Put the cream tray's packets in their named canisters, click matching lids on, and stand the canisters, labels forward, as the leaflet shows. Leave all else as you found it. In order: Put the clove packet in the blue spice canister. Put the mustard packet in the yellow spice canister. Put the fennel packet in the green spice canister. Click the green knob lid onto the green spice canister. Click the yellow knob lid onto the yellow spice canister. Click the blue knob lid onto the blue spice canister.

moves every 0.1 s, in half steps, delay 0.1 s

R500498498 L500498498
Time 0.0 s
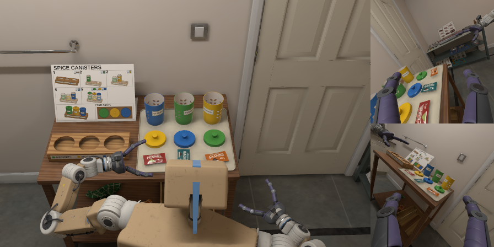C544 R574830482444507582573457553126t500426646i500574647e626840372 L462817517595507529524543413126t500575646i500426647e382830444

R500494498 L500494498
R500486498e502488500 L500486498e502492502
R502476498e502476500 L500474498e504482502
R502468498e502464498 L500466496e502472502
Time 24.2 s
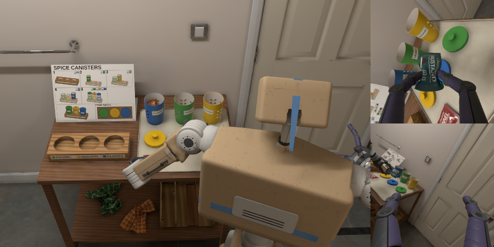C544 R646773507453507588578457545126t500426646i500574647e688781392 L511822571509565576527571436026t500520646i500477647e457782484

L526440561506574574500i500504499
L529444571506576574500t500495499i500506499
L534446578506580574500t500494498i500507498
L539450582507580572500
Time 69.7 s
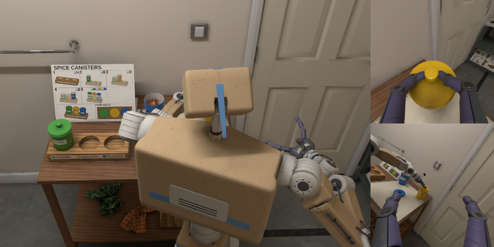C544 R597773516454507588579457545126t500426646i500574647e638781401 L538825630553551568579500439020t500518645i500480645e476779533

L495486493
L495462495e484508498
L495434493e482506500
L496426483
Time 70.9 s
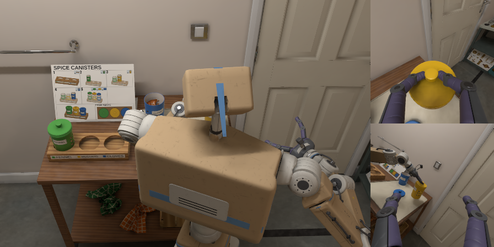C544 R597773516454507588579457545126t500426646i500574647e638780400 L538808601548553570583500444020t500518645i500480646e466797513

hold
hold
hold
hold
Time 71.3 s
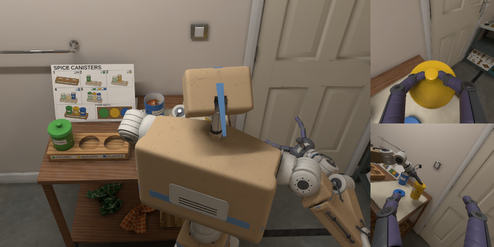C544 R597773516454507588579457545126t500426646i500574647e638780400 L538808600548553570583500444020t500518645i500480646e466798512

hold
hold
L496496500
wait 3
L484498496
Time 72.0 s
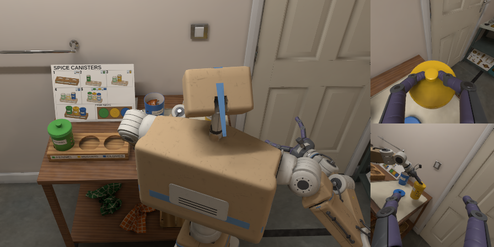C544 R597773516454507588579457545126t500426646i500574647e638780400 L538808600548553570583500444020t500518645i500480646e466798512

L469498492500498500500
L445498488500494500500
L427496483500492500500
L406496479500490500500e450516462
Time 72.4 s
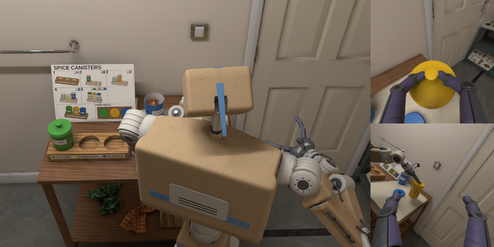C544 R597773516454507588579457545126t500426646i500574647e638780400 L530808599546553571584500446020t500518645i500480646e460800507

L394498478500488498500e445514457
L386498475500488500500
L384498474500488500500
L386498475500486502500
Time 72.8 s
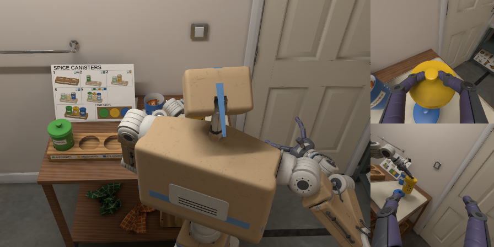C544 R597773516453507588579457545126t500426646i500574647e638781400 L508808594540553575588500453020t500518645i500480646e449803497

L384498472498486502500e437494467
L384496472498488502500
L384498472496488500500
L386498473496486500500
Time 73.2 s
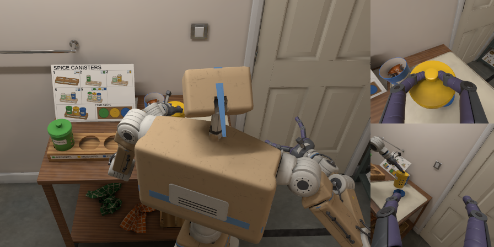C544 R597773516453507588579457545126t500426646i500574647e638781400 L484808588532554578592500462020t500518645i500480646e435801489

L384498472496486502500
L386498473498488502500
L386496473498488502500
L388496473496486502500
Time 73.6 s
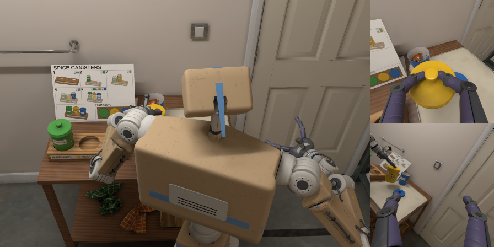C544 R597773516453507588579457545126t500426646i500574647e638781401 L459808582525555580596500471020t500518645i500480646e420794480

L388496473496486500500
L388496473498486500500
L386496473498486502500
L388496475498486502500
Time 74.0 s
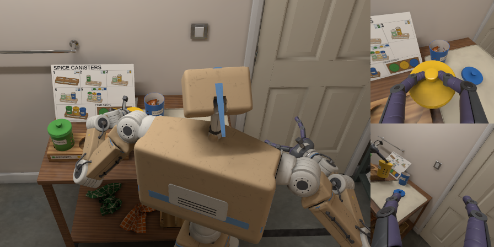C544 R597773516453507588579457545126t500426646i500574647e638781401 L435808576517557580598499480020t500518645i500480646e412787469

L394496480496488502500
L393498485494488501500
L396498490494488501500
L400496496492490503500
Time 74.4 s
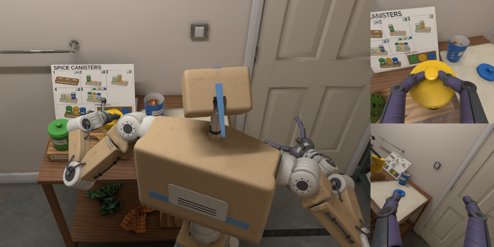C544 R597773516454507588579457545126t500426646i500574647e638781401 L412808573510560579599499488020t500518645i500480646e406781466

L407496501490490503500
L419496505492490501500
L431494504494492501500
L450496500494494501500
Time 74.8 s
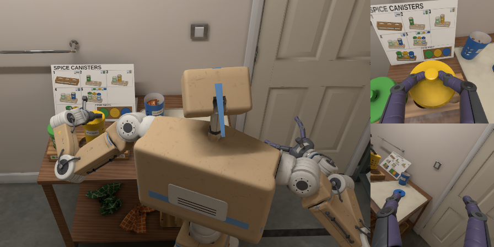C544 R597773516454507588579457545126t500426646i500574647e638781401 L394808573505564576600499494020t500518645i500480646e401776469

L468496498
L486496498
hold
L502494498500498502500
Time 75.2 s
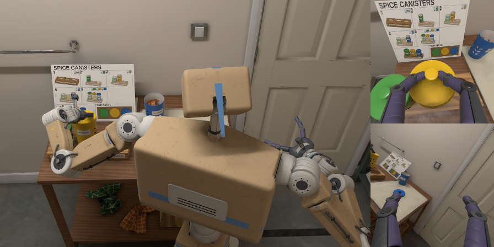C544 R597773516454507588579457545126t500426646i500574647e638781401 L386808573503566575600499497020t500518645i500480646e399773471

hold
hold
hold
hold
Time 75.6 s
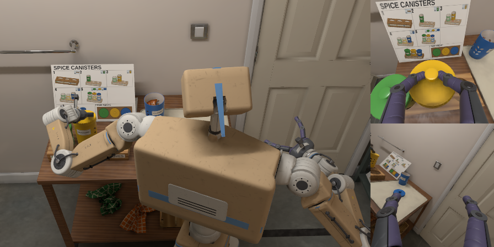C544 R597773516454507588579457545126t500426646i500574647e638781401 L386808573502567575600500497020t500518645i500480646e399773471

hold
L504496496
hold
hold
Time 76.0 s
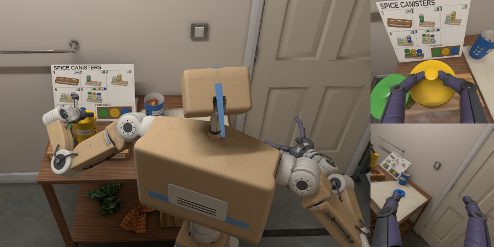C544 R597773516454507588579457545126t500426646i500574647e638781401 L387808573502567575600500497020t500518645i500480646e399773471

hold
L500502498500502500500
L500506498
L502510498
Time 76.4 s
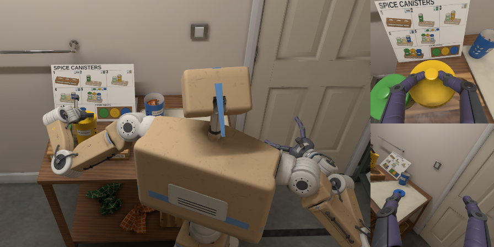C544 R597773516454507588579457545126t500426646i500574647e638781401 L386809573503567574600500497020t500518645i500480646e399773471

L502514500500502500500
L502510504
L501506506502500500500
L502504498508500499500
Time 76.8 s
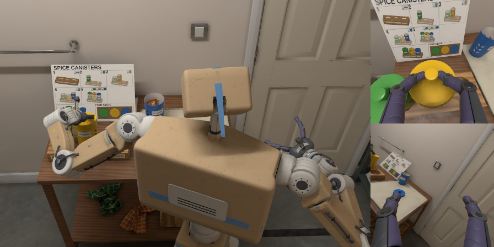C544 R597773516454507588579457545126t500426646i500574647e638781401 L387812575503566575600500496020t500518645i500480646e400774472

L500508486514500500500
L499510474520500500500
L500514470522500501500
L501520476516500500500
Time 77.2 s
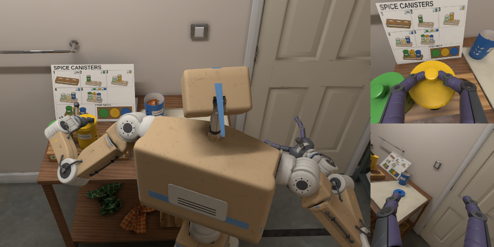C544 R597773516454507588579457545126t500426646i500574647e638781401 L386815571504556582600500496020t500518645i500480646e407781464

L502526482510500499500
L501524490
L501518494
L500508496
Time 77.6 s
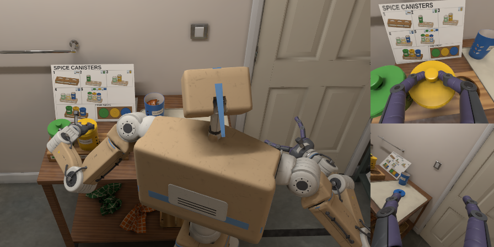C544 R597773516454507588579457545126t500426646i500574647e638781401 L387820569504552585600500495020t500518645i500481646e410784462

hold
hold
hold
hold
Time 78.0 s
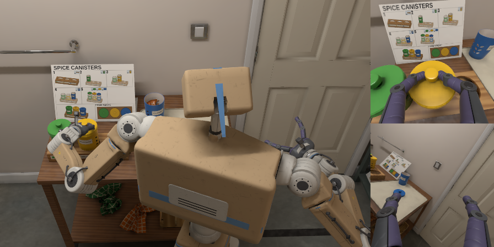C544 R597773516454507588579457545126t500426646i500574647e638781401 L387820568504552585600500496021t500518645i500480646e411784461

Lt500488496i500519493
Lt500499500i500501500
Lt500502500i500498500
Lt500503500i500497500
hold
L500500500
L500494496t500507500i500494500
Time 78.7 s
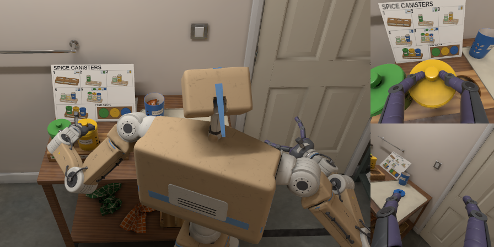C544 R597773516454507588579457545126t500426646i500574647e638781401 L386821568504553585600500496027t500522645i500477646e411784461

L501484490t500509500
L508474485500502500500i500494501
L520466482500504500500t500504501
L542470487500510500500t500501501
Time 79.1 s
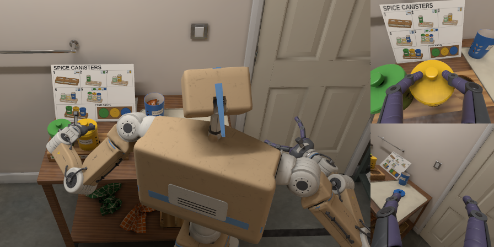C544 R597773516454507588579457545126t500426646i500574647e638781401 L388817566505553585600500495041t500530645i500472646e410783459

L567478496502516500500
L590490506502522500500
L605500516500524498500
L618510524500528498500
